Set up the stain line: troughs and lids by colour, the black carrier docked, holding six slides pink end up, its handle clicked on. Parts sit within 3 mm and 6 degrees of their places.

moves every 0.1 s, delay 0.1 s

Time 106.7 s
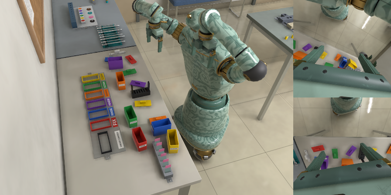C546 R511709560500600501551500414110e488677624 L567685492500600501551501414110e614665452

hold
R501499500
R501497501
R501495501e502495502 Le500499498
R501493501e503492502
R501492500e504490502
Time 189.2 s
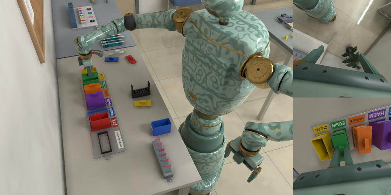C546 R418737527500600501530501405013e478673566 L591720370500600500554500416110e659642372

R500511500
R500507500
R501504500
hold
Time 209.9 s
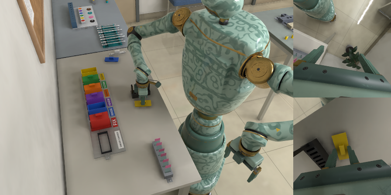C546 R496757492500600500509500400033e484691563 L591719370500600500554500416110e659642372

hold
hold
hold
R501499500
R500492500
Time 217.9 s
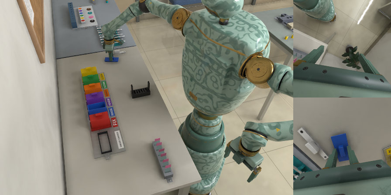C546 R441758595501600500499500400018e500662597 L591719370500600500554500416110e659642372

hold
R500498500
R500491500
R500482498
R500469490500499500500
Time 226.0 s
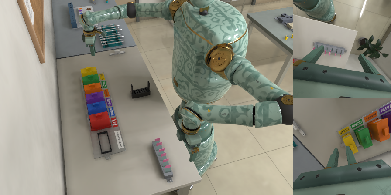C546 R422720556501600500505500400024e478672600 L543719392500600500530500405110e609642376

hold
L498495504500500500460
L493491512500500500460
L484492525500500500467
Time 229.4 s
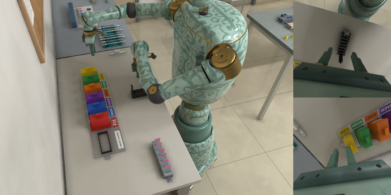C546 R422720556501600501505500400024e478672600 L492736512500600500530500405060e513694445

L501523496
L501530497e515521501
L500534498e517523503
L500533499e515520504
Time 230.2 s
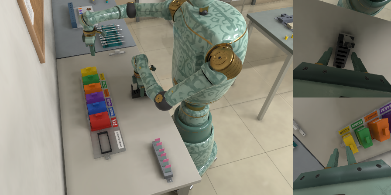C546 R421720556501600501505500400024e478672600 L492757511501600500530500405060e522707446

hold
hold
hold
L500498500
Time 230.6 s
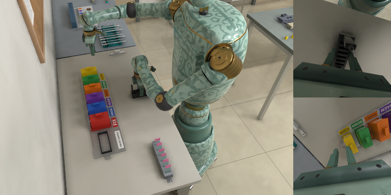C546 R422720556501600501505500400024e478672600 L492758511501600500531500405040e523707446

L500492499500501500500
L499484497500502500500
L495473488500506500500
L490465478500511500500
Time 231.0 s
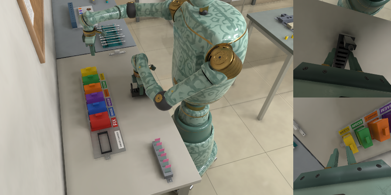C546 R422720556501600500505500400024e478672600 L492754510500600500529500404040e521705446

L484466465500518500500
L479471455499523499500e494485467
L476478449499527499500
L474483447500528500500
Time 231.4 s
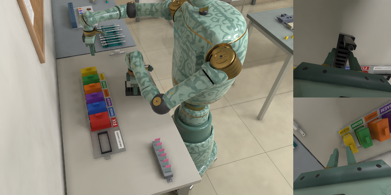C546 R422720556501600500505500400024e478672600 L486742497500600500507500400040e517699434

L473486445500529500500
L473487444499529500500e508496474
L474488445499529500500
L474489445499528500500
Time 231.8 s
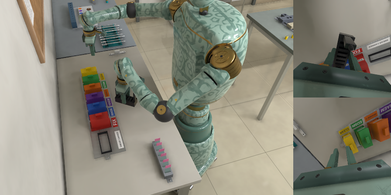C546 R422720556501600500505500400024e478672600 L473735471500600501461501408040e520696421

L474489445500528500500
L474489445500529500500e504497489
L474493445499529501500
L474499447499529501500
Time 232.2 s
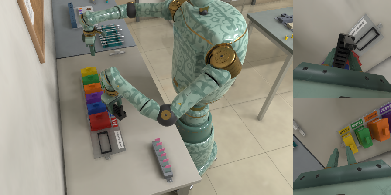C546 R422720556501600501505500400024e478672600 L463730448501600501427501432040e522694414

L475512450500527501500
L478525455500524501500
L485538467499517501500
L491542481498510501500
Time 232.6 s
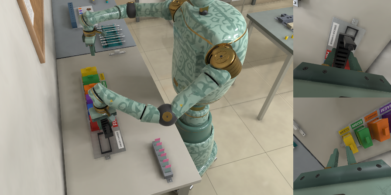C546 R421720556501600501505501400024e478672600 L453737427501600501407501463040e522695415

L496535492499505501500
L499523498
L500512501
hold
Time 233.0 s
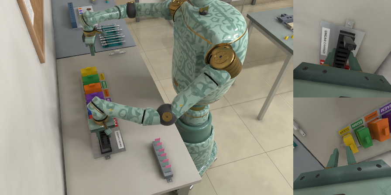C546 R422720556501600501505501400024e478672600 L451750424500600500405500469040e523697418

hold
hold
L501499500
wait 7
L498501500500501500500
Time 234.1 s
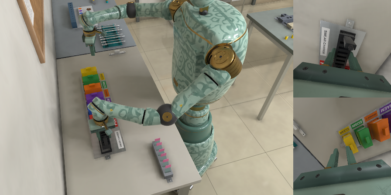C546 R422720556501600501505500400024e478672600 L451751424500600500405500469040e523698418

L496504500
L497509500
L499513500
L500512500
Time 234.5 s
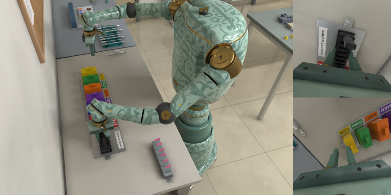C546 R421720556501600501505501400024e478672600 L450754424500600500405501470040e522697419

L500509500
hold
hold
hold
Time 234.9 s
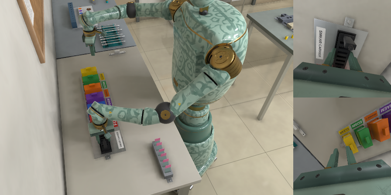C546 R422720556501600501505501400024e478672600 L450757424500600500405500470040e521697420

L501500501500500500513
hold
hold
hold
L500495499
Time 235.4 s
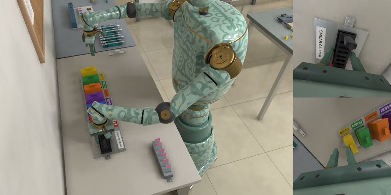C546 R422720556501600501505500400024e478672600 L450757424500600500405500470053e521698420

L501488499
L504476499
L509463499
L520457498500501500489
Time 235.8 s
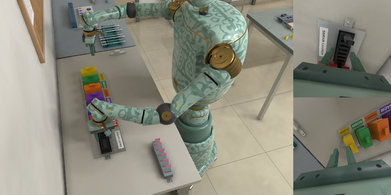C546 R421720556501600501505500400024e478672600 L451750424500600500405500470053e522697419

L536459495
L550468493
L558480492501500499500
L562490493
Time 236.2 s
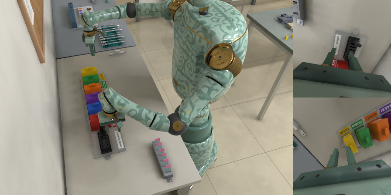C546 R422720556501600500505500400024e478672600 L467735422499600500404499470042e532699407

L564496493
L564499493
L564501493
L561503493e553495476
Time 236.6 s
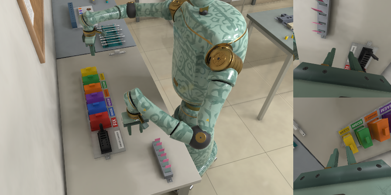C546 R422720556501600500505500400024e478672600 L493733419499600500404499471042e552698390

L557508493e552498483
L544511495e543499490
L527513497
L513511499
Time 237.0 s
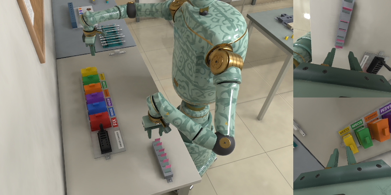C546 R422720556501600500505500400024e478672600 L513736417500600500404500471042e572697383

L505506500
hold
hold
hold
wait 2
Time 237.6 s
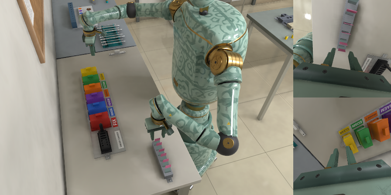C546 R422720556501600501505501400024e478672600 L515738417500600500404500471042e576698383

hold
L501506501502500501500
L501513502504500501500
L501516502
L501515501
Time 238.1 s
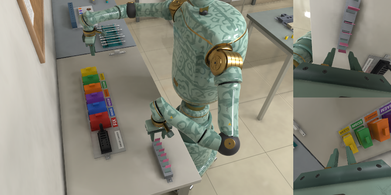C546 R422720556501600501505500400024e478672600 L515741418500600504404501471042e578699384

L501509500
L500503500500500501480
L500500500
hold
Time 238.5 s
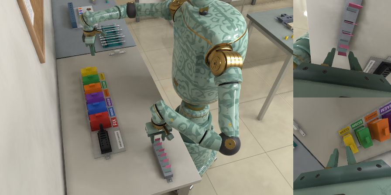C546 R422720556501600501505500400024e478672600 L515745418499600504404500471028e580702386

hold
L500498500
L500492500
L500483500e495492495
L500471500e491484489
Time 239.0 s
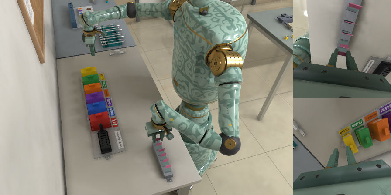C546 R422720556501600501505501400024e478672600 L515744418499600504404500471025e580701385

L497462501e484478486
L480467505499500501500e469486494
L459477510497500504500e454498506
L444490515496500506500e447508518
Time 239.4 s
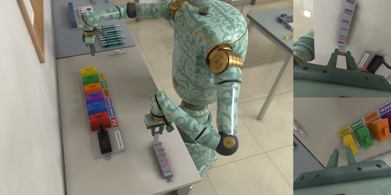C546 R422720556501600501505501400024e478672600 L512731418498600503404499471025e572695381

L438498517496500507500e448514527
L437502517496500507500e451517534
L437504517496500508500e455517539
L437505517496500508500e459516543
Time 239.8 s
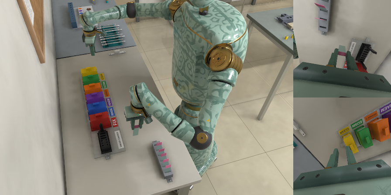C546 R422720556501600501505501400024e478672600 L487729424490600498405490471025e550699391

L438506517496500508500e462513546
L442508516496500508500
L449510514497500507500
L464510510498500505500
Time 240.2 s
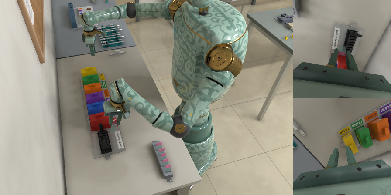C546 R421720556501600501505501400024e478672600 L461732431481598493406480472025e533703409

L479510506498500504500
L492507502
hold
hold
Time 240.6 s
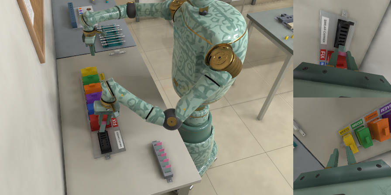C546 R422720556501600501505501400024e478672600 L451735433476597490407474472025e528703416

hold
L500500500
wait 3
L501501500
L501503500501500499500
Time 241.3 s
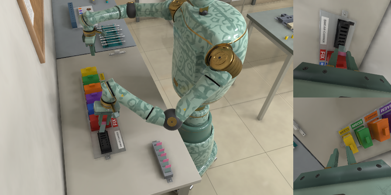C546 R422720556501600501505500400024e478672600 L451736433476597490408474472025e528703416

L501505500
L501505500
L501506500
L501505500
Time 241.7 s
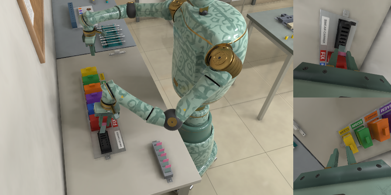C546 R422720556501600501505500400024e478672600 L451738433477597491407475472025e528703416

L502502501501500499500
L502501501501500497500
L499500500501500495500
L497501499502500493500
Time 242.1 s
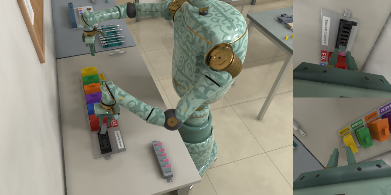C546 R422720556501600501505501400024e478672600 L451739433480598492407478471025e528703416

L497501499502500493500
L498502499502500494500
L498502499502500495500
L498502499502499495500
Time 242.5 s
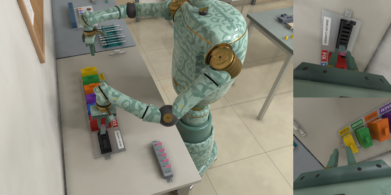C546 R421720556501600501505501400024e478672600 L450740433489599495405488471025e524700419

L497503499501499494500
L497504500501500495500
L498504499501500496500
L499504499501500497500
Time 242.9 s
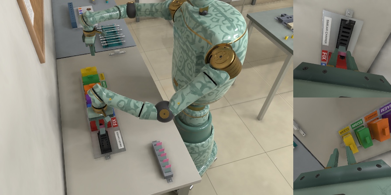C546 R421720556501600501505501400024e478672600 L448742433497600497405496470025e520697421

L499504499501500497500
L499504500501500498500
L499504500500500498500
L500503500500500499500
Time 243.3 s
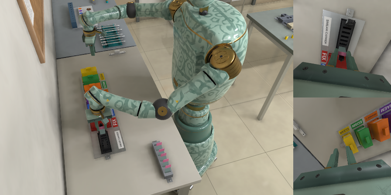C546 R422720556501600501505501400024e478672600 L448744432501600499405500470025e518695423

hold
hold
L501499500500500500510
hold
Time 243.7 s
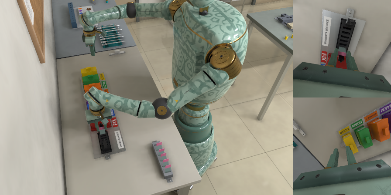C546 R422720556501600501505500400024e478672600 L448745432501600499405501470025e518694424

L500500500
hold
L500499500
L500494500
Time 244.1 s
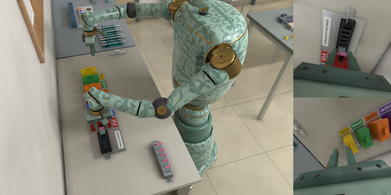C546 R422720556501600501505500400024e478672600 L448745432502600499405501470035e518694424

L501487500
L509479497
L521474493500500500507
L536477488e524510466
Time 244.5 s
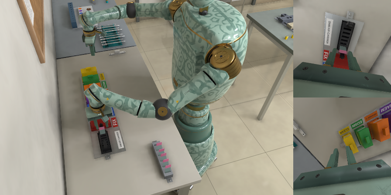C546 R421720556501600500505500400024e478672600 L450738432501600499405501470035e518694422

L550487483e535505449
L559495481e543498440
L563500481
L563502481500500498500
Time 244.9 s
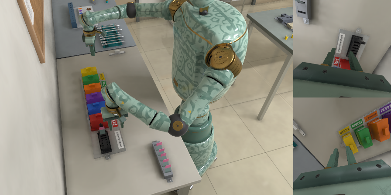C546 R422720556501600500505500400024e478672600 L470733425500600498404499470042e532696403

L562502482
L562502481
L561502481e556494472
L559504482500499499500e556493478
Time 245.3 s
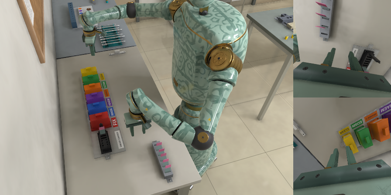C546 R422720556501600500505500400024e478672600 L493733419501600497404500471042e553695387

L554506484
L541508488
L525509492
L512508496
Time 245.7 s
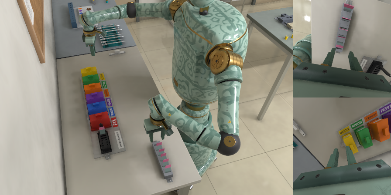C546 R422720556501600500505500400024e478672600 L515736412501600497405500470042e575691379

hold
hold
hold
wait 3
L501507501499501500500
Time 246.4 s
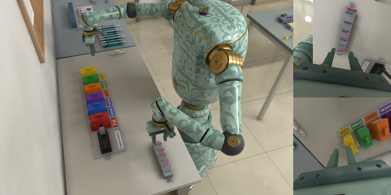C546 R422720556501600501505501400024e478672600 L517737412502600497405500470042e578691379

L502514501
L502518500
L501516499
L500510500500500500500
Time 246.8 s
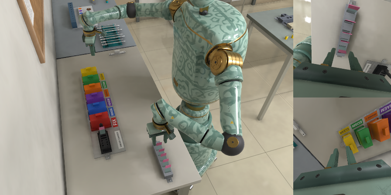C546 R422720556501600501505500400024e478672600 L518742412502600496404500471042e579694380

L500503500500500500480
hold
hold
hold
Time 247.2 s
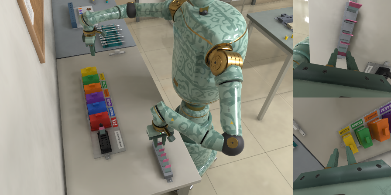C546 R422720556501600501505500400024e478672600 L518745412502600496404501471025e580695381

L500498500
L500492501
L500483501e496494496
L500470500e493486492
L496462501e487481490
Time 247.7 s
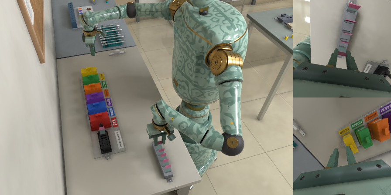C546 R422720556501600501505500400024e478672600 L517741412502600496404500471025e579694380

L478467507499501502500e471490498
L458478513499501504500e456504509
L443490518498500506500e448514519
L438498519498500507500e449519526
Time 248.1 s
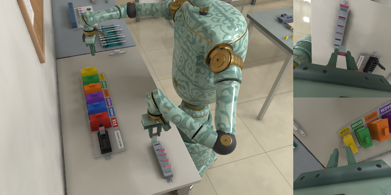C546 R422719556500600501505501400024e478672600 L509729414499600495404498472025e568690379

L437503519498500508500
L437504519498500509500
L437505520498500509500
L438506520498500509500e462517544
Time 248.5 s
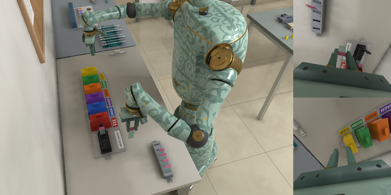C546 R422720556501600501505501400024e478672600 L482729421489599493405488471025e547697392

L442508518498500508500
L449510516498500507500
L463510511499500506500
L479510506499500504500
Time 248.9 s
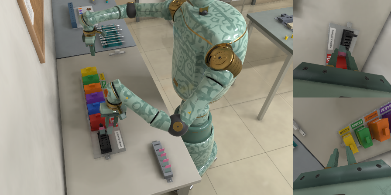C546 R421720556501600501505501400024e478672600 L458733429480598490407478472025e531701408

L492507501
hold
L501501500500500501500
L500500500
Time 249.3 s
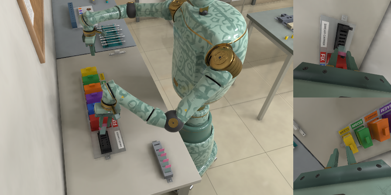C546 R422720556501600501505501400024e478672600 L452736430477597489407475472025e529701412

hold
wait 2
L501501500
L501503499501500500500
L501505499502500500500
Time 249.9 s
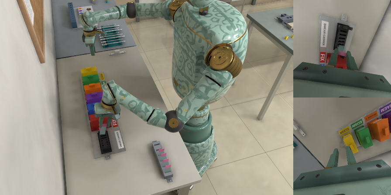C546 R422720556501600501505500400024e478672600 L452736430476597489408474472025e529701412

L501505499
L501506500
L501505501500500499500
L502503501
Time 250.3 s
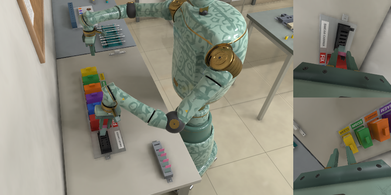C546 R422720556501600501505500400024e478672600 L452738430476597491408475471025e530702412

L502501501501500498500
L501501500501500495500
L498501499502500493500
L497501499502500493500
